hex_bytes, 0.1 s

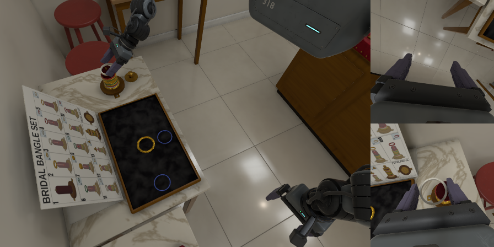R -294 669 638, -68 66 -33, -44 0 90, 67. L 302 601 68, -5 100 1, -59 -3 81, 94. Base. Camera 829, 4 87 49, 100 -5 0

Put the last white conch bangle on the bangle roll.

80E87E8107E37FE80F581800800800800800800000800800800
